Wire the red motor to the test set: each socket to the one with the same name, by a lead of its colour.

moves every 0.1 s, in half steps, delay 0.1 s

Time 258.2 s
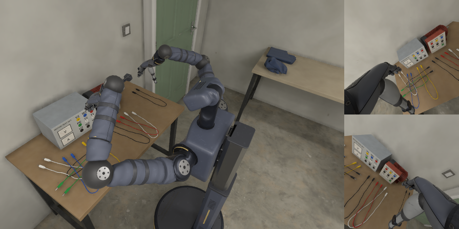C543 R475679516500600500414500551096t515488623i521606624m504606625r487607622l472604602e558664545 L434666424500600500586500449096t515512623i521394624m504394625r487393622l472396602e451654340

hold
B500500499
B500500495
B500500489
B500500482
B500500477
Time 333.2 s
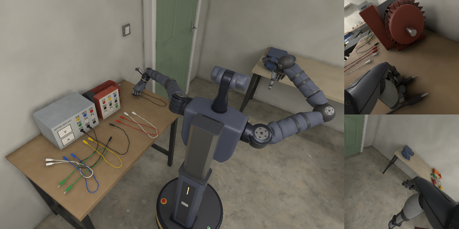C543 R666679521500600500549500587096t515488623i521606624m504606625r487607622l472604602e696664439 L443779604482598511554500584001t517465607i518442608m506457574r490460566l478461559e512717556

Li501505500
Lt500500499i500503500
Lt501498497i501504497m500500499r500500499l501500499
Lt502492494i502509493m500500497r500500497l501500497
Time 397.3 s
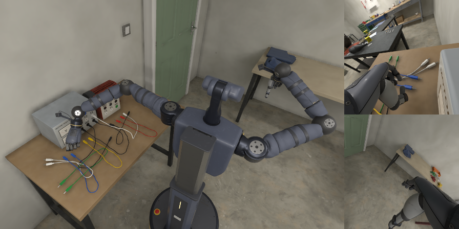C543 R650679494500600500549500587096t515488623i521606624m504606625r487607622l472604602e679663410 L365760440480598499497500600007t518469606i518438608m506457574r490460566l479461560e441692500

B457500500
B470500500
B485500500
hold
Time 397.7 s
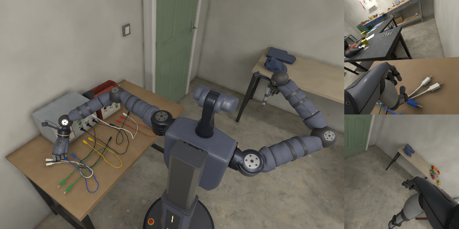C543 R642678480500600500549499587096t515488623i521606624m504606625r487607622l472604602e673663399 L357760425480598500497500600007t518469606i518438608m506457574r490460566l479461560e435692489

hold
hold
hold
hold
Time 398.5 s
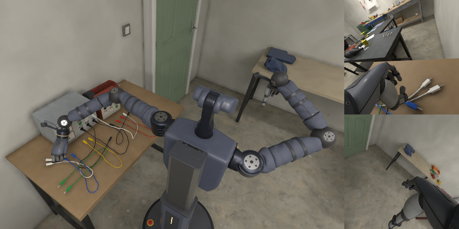C543 R642679480500600500549500587096t515488623i521606624m504606625r487607622l472604602e673663398 L356760426480598499497500600007t518469606i518438608m506457574r490460566l479461560e435692488

L476528501500518500500t497512500i498486500
L470536502502522501500t497511501
L469538503500524503500t499506500
L471534505499524502500
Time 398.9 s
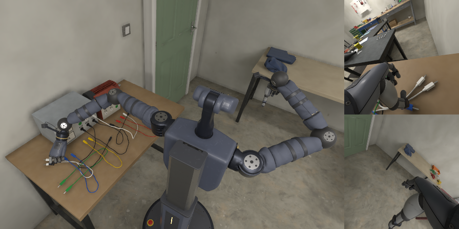C543 R642679480500600500549500587096t515488623i521606624m504606625r487607622l472604602e673663398 L351767426480598503511500599026t515481607i516424608m506456574r490460566l479461560e432693484

L478526502500518500500
L484518500500512500500
hold
L497502500
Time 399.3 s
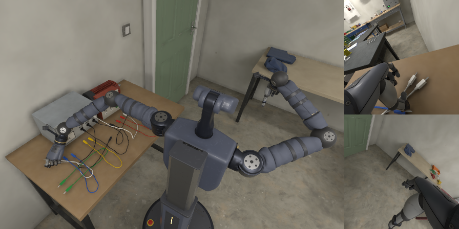C543 R642679480500600500549500587096t515488623i521606624m504606625r487607622l472604602e673663398 L347772427480598504523500597028t516483607i516423608m506456574r490460566l479461560e430693481

hold
Lt501491500i501508500
Lt502487499i502512500
Li502512500
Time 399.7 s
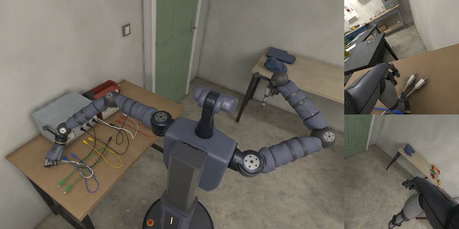C543 R642679480500600500549500587096t515488623i521606624m504606625r487607622l472604602e673663398 L347772427480598504523500597021t516478607i517428608m506456574r490460566l479461560e430693481

Li501505500
Lt500498500i500504500
Lt500500501i500501500
Lt500500498i501509496m500500499r500500499l500500499
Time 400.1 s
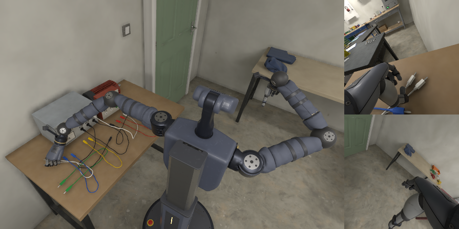C543 R642679480500600500549500587096t515488623i521606624m504606625r487607622l472604602e673663398 L347772427480598504523500597008t518470606i518436608m506456574r490460566l479461560e430693481

Lt500501500i500501500m499500500r499500500l500500499
Lt501495498i501505498m500500499r500500499
Lt500499501i499497502m500500501r500500501l500500501
Lt500499501
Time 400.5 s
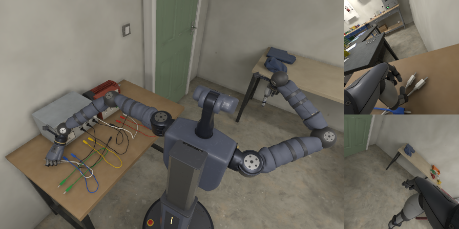C543 R642679480500600500549500587096t515488623i521606624m504606625r487607622l472604602e673663398 L347772427480598504523500597004t518468605i519441606m506456574r490460565l479461559e430693481

hold
hold
Li500499500
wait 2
L500504500500506500500t500503500i500497500
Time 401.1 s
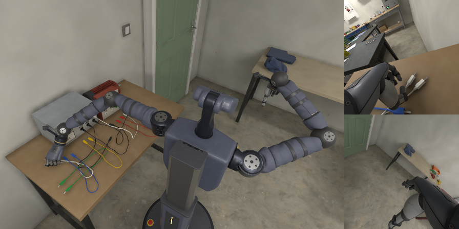C543 R642679480500600500549500587096t515488623i521606624m504606625r487607622l472604602e673663398 L347772427480598504523500597006t518468607i518438608m506456575r490460566l479461560e430693481

L497510500500512500500
L494514501502518501500t500503500
L492516501502520501500
L494520501500518500500
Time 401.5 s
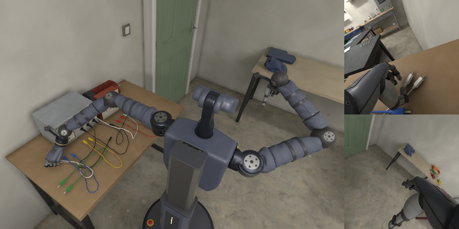C543 R642679480500600500549500587096t515488623i521606624m504606625r487607622l472604602e673663398 L346774427480598507533500595010t518471607i518435608m506456575r490460566l479461560e429693480

L496524502500512500500
L496522502
L497518500
L500510500
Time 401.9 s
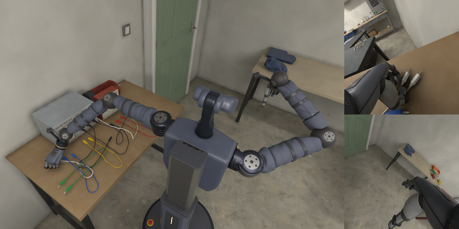C543 R642679480500600500549500587096t515488623i521606624m504606625r487607622l472604602e673663398 L345779427481598508539500592011t518471607i518435608m506456575r490460566l479461560e428694478

hold
L500504500500500500500
Lt499500500
hold
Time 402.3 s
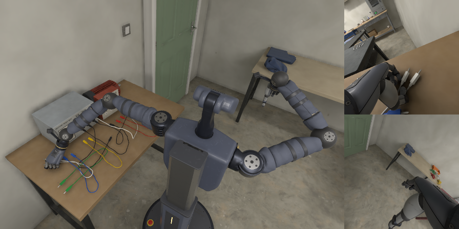C543 R643679480500600500549500587096t515488623i521606624m504606625r487607622l472604602e673663398 L345779427480598509540500592010t518471606i518435608m506456575r490460566l479461560e428694477

L500506500
Lt499497501i500504500
L501506498t500496501i500505500
Lt500496501i500505500
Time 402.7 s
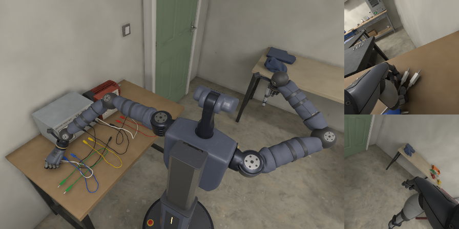C543 R643679480500600500549500587096t515488623i521606624m504606625r487607622l472604602e673663398 L345779428480598509540500592009t518471606i518437608m506457575r490460566l479461560e428694477

Lt500501500i501505500
Li501505500
Li501505500
Li500505500
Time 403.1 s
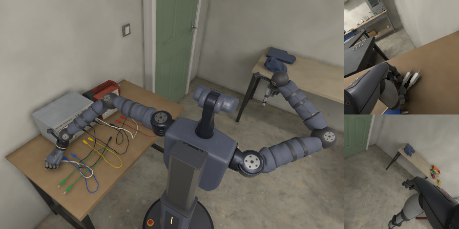C543 R643679480500600500549500587096t515488623i521606624m504606625r487607622l472604602e673663398 L345779427480598509540500592006t518471606i519444608m506457575r490460566l479461560e428694477

Li500505500
Li500505500
Li501505499
Li501505499
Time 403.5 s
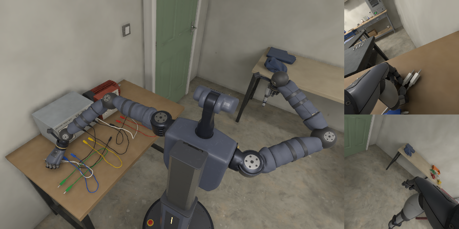C543 R643679480500600500549500587096t515488623i521606624m504606625r487607622l472604602e673663398 L345779427480598509540500592003t518471606i519449608m506457575r490460566l479461560e428694477

Lt500496499i501503498m500500499r500500499l500500499
Lt500491497i501506495m500500497r500500497l501500497
Lt500486495i502510492
Lt501486494i502512491m500500497r500500497l501499497
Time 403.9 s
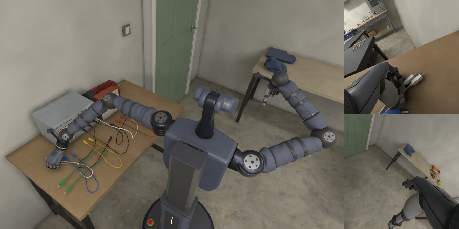C543 R643679480500600500549500587096t515488623i521606624m504606625r487607622l472604602e673663398 L345779428480598509540500592000t518466605i521451607m506457572r490460564l479461558e428694477

L501492498t501487494i502513491m500500497r500500497l501500497
L503478497m500500497r500500497l500500498
L504458495t501489495i503512492m500500497r500500497l500500498
L511442493t500493497i502509494m500500497r500500497l500500498
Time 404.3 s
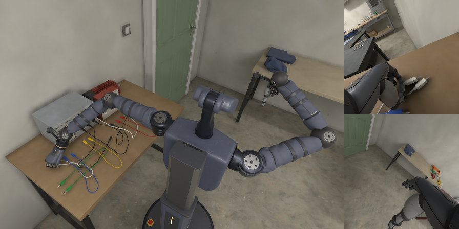C543 R642679480500600500549500587096t515488623i521606624m504606625r487607622l472604602e673663398 L345775427480598509539500592000t518464605i520452607m506456568r490460561l479461555e429693479

L522426492t500495498i502507496m500500497l500499498
L529418493501500498500m500500497r500499497l500499498
L532416511m500500497
L538422533504500498500t500492497i502508494m500499498l500499499
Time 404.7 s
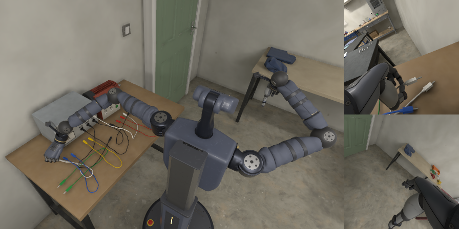C543 R642679480500600500549500587096t515488623i521606624m504606625r487607622l472604602e673663398 L350761426481598509539499592000t518465606i519451608m506456565r490459558l479460552e433691485

L547444556505502497500t500491496i502510493m500499498r499499499l500499499
L558472572507502495500t501489495i503511492
L563490578507500495500t501488494i503512491r500498499l500499499
L564498580507500495500t501487493i503513490
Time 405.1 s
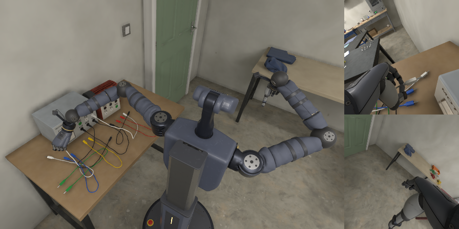C543 R642679480500600500549500587096t515488623i521606624m504606625r487607622l472604602e673663398 L362750441483598514540494591000t518464606i519452608m507455563r490458556l478458551e447687500

L565500578507500495500t501486492i503514489
L565500578507500495500e569482542
L564500580507502495500t501488493i503512490e574478539
L564502580507502495500t501488494i503512491
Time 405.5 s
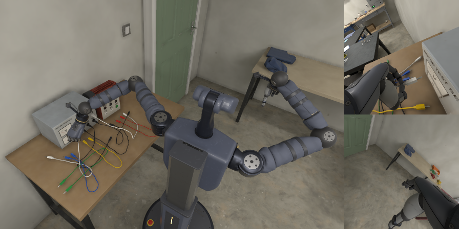C543 R642679480500600500549500587096t515488623i521606624m504606625r487607622l472604602e673663398 L375750456486597518540489591000t518464606i520452608m507455563r490457556l478458551e459684508

L564500580507500495500t501490495i503511492
L564500580507500495500t500494497i502507495
L559506573505500497500
L554514567505500497500e560496515
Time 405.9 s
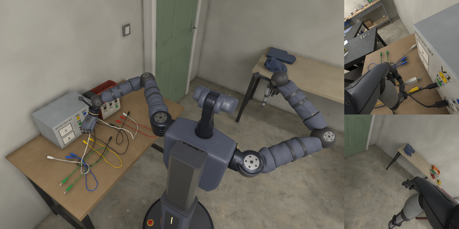C543 R642679480500600500549500587096t515488623i521606624m504606625r487607622l472604602e672664398 L390751475489597523540484590000t518465606i519451608m507455563r490457556l478458551e479682516

L543520555505502497500
L533524542505502497500
L520522526
L512518514501500498500
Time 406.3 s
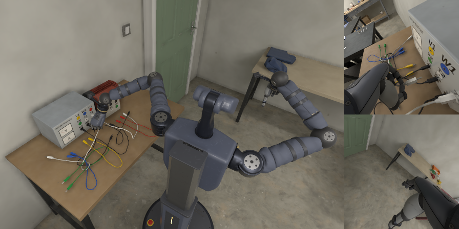C543 R642679480500600500549500587096t515488623i521606624m504606625r487607622l472604602e673663398 L398755484490596526540480589000t518465606i519451608m507455563r490457556l478458551e486682517

L505510507501500498500
hold
L500500500
hold
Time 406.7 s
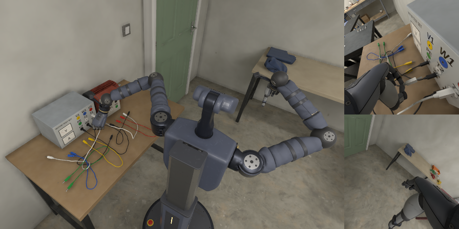C543 R642679480500600500549500587096t515488623i521606624m504606625r487607622l472604602e673663398 L399757485491596526540479589000t518465606i519451608m507455563r490457556l478458551e488683517

hold
L489498504
L477498510498502499500
L467498515498504499500
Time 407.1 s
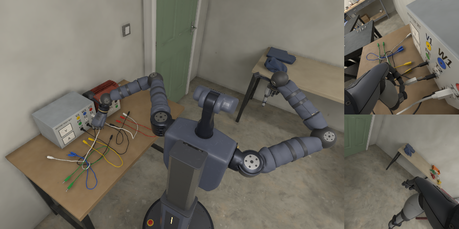C543 R642679480500600500549500587096t515488623i521606624m504606625r487607622l472604602e673663398 L396757486491596526541480589000t518465606i519451608m507455563r490457556l478458551e486683517

L463500517500506497500
L466500517
L472500513
L480498512
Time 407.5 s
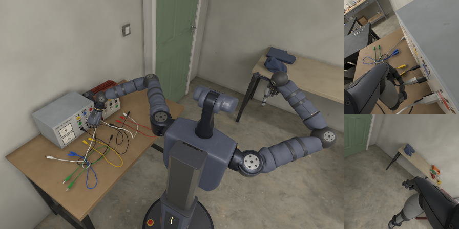C543 R642679480500600500549500587096t515488623i521606624m504606625r487607622l472604602e673663398 L390757490494596526543479588000t518465606i519451608m507455563r490457556l478458551e481685516

L485498509e490496497
hold
hold
hold
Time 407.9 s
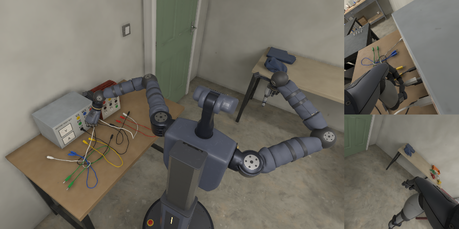C543 R642679480500600500549500587096t515488623i521606624m504606625r487607622l472604602e673664398 L388757491493596526543479588000t518465606i519451608m507455563r490457556l478458551e479685516

hold
L496500505t501492496i502508493
L494500508t501488494i503512491m500500501l501500501
L490500510t502485492i504514488
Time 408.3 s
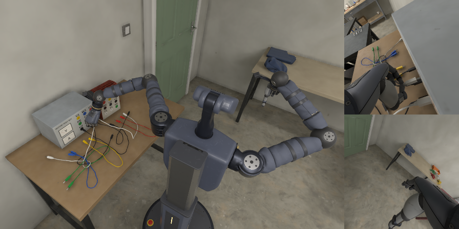C543 R643679480500600500549500587096t515488623i521606624m504606625r487607622l472604602e673664398 L387756491493596526543479588000t518464606i519451608m507455563r490457556l478458551e478685516

L486500512t502482490i504517486
L483500515500498500500t503480487i505519483m500500499
L483502512500496500500t503478485i505521481
L479500517499496502500t503479486i505520482
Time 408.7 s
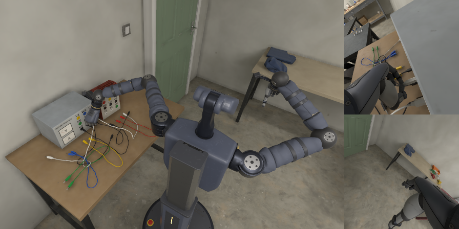C543 R643679480500600500549500587096t515488623i521606624m504606625r487607622l472604602e673664398 L386756492493596526541479589000t517463606i519451608m507455563r490457556l479458551e477686516

L475502521499496502500i505521482m500500501r499500500
Lt504478485i505521481r499500501l500501500
Li506522480
Lt507478484
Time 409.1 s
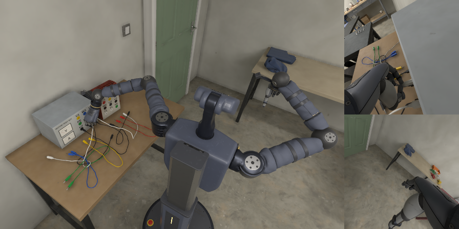C543 R643679479500600500549500587096t515488623i521606624m504606625r487607622l472604602e673664398 L385756493492597525539480590000t513462605i519451608m507455563r490457557l478459552e476688515

L483502517
Lt508477483i506523478
L481504518
L478504518t508476482i506524477
hold
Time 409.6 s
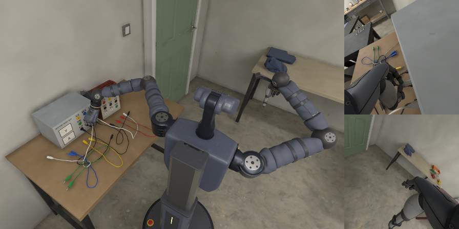C543 R643679479500600500549500587096t515488623i521606624m504606625r487607622l472604602e673664398 L385756493492596525539480590000t513462605i519451608m507455563r489457557l478459551e476688515

L482504516
L486502514500500500500t509475481i507525476r500500499
L487500516
hold
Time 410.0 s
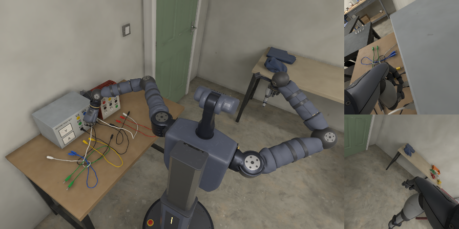C543 R643679480500600500549500587096t515488623i521606624m504606625r487607622l472604602e673664398 L384757493492596525539479590000t512461605i519451608m507455564r490457557l478459551e475688515

L489502517
L487504516
hold
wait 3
L494502508500506500500t509478483i506523478
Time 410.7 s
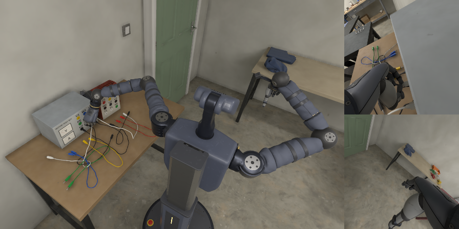C543 R643679480500600500549500587096t515488623i521606624m504606625r487607622l472604602e673664398 L384757493492596525539480590000t512461605i519450608m507455564r490457556l478459551e475688515

L502500501500510500500t507488492i503511490m500500502r500500503l501501502
L503500500t505501500i499494498m500501507r501503505l501502506
Lt505507503i498487500m500501509r500502508l501502507
Lt506509504i498487501l500501505
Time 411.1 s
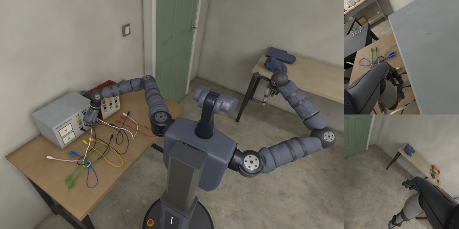C543 R642679480500600500549500587096t515488623i521606624m504606625r487607622l472604602e673664398 L384757493493596526542479588000t514462605i519447606m507456568r490459561l479461555e477687515

Lt504508502m499500504r500500504l500500503
Lt501502499i500498500
Lt499499499i500501500m500500501
L498500499
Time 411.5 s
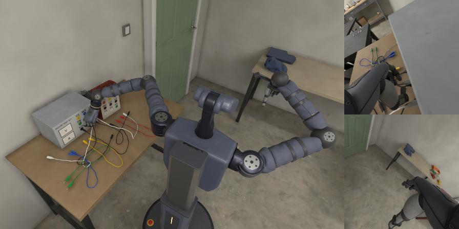C543 R642679480500600500549500587096t515488623i521606624m504606625r487607622l472604602e673664398 L384757494493596526542480588008t519470607i518437608m506457574r490460566l479461559e477687515

L500500497
hold
hold
hold
